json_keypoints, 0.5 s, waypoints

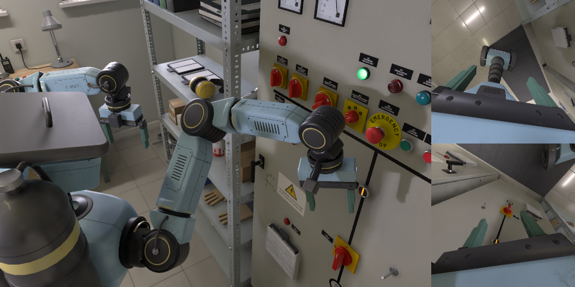R 146 -603 1281, 3 -23 -97, 8 97 -23, 71. L 292 -13 1271, 0 0 -100, 0 -100 0, 110. Camera -426 -518 1827, 78 25 -57, 27 -96 -4
{"right": {"points": [142.2, -575.6, 1398.2, 142.5, -647.4, 1291.8, 149.6, -558.7, 1271.1]}, "left": {"points": [291.9, -12.3, 1391.1, 292.1, -77.5, 1271.2, 291.8, 52.5, 1270.9]}}

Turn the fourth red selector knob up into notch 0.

{"right": {"points": [173.0, -565.4, 1372.0, 166.1, -685.9, 1337.1, 176.0, -645.4, 1275.1]}, "left": {"points": [292.0, -12.4, 1390.4, 292.1, -77.7, 1270.6, 291.9, 52.3, 1270.3]}}
